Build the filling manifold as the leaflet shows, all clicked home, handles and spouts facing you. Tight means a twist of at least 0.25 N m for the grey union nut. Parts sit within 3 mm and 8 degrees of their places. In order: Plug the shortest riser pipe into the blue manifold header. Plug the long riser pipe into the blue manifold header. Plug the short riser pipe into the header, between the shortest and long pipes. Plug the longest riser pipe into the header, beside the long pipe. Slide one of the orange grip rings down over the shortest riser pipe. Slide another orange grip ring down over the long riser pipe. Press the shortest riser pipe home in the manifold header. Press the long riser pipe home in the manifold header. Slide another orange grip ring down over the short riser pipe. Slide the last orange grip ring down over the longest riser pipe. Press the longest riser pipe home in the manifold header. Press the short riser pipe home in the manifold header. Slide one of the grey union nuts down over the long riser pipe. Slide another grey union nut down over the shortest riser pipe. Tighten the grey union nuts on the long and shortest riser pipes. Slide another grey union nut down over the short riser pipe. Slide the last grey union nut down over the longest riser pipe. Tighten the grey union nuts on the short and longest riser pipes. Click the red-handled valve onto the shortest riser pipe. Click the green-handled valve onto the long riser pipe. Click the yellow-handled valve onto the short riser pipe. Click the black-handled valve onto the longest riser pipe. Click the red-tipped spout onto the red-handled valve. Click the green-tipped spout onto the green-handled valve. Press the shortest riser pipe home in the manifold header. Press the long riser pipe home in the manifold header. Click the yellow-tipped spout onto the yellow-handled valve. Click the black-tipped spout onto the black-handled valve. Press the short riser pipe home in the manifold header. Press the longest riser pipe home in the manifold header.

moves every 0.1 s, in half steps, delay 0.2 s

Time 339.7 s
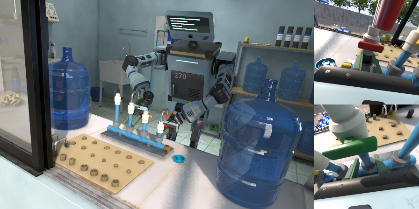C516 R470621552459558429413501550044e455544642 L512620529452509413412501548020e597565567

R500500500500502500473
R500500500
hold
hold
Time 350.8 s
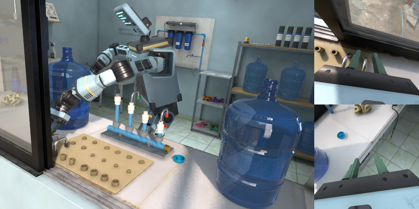C516 R351600696437574479468500595044e403530777 L374623496468574442413500549036e459540531

L498532499
L500522500
L500512500
hold
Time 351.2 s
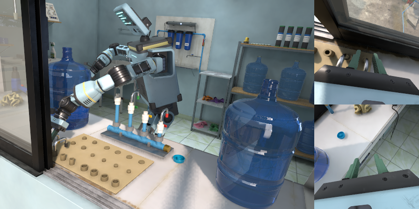C516 R351600696437574479468500595044e403530777 L373631495468574442413500549036e456547534

hold
L500500500500500500464
hold
hold
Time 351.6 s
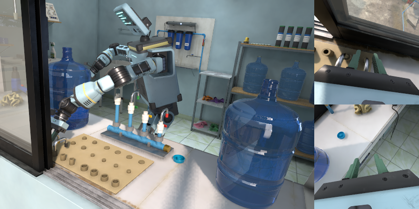C516 R351600696437574479468500595044e403530777 L373632495467574442413500549034e455548534

hold
L503500499
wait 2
R501486496 L503490499e499488497
R503470493 L503478499500500500500e502480494
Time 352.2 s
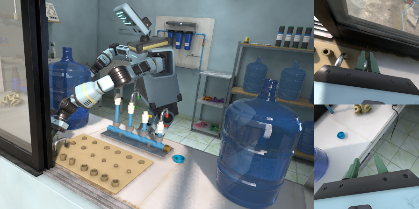C516 R351600696437574479468500595044e403530777 L373632495467574442413500549011e455548534

R505444487 L502460501e509472488
R507424481 L502448501e515466484
R508414475 L502434507500504500500e521458480
R506406474 L499420519500508500500e528450479
